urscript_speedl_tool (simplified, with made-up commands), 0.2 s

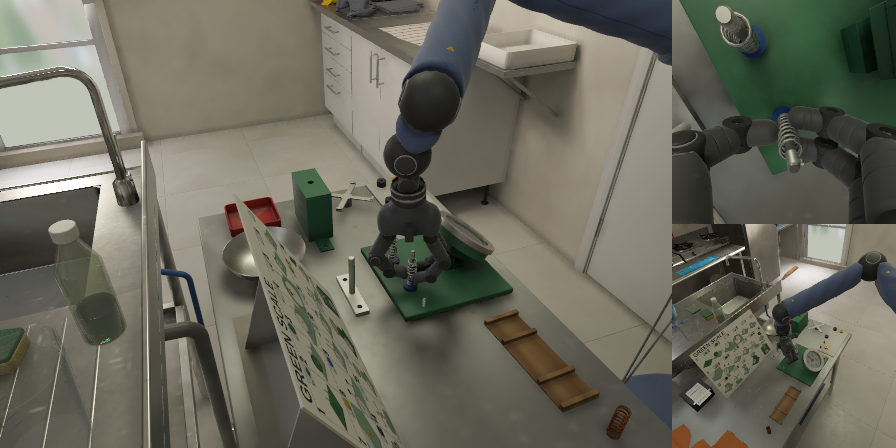R 124 605 724, 8 100 4, 99 -7 -12, 6, tips 0 -16 158, 15 13 160, -15 13 160. Base. Camera 650, -2 55 83, 100 3 0

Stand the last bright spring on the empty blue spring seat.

speedl(in_tool([-0.002, -0.002, 0.010, 0.00, 0.00, 0.00]), a=5)
rq_move(255)
set_thumb([0.000, -0.014, 0.005])
set_index([0.000, 0.007, 0.004])
set_middle([0.000, 0.012, 0.007])
set_base([0.000, 0.000, 0.00])
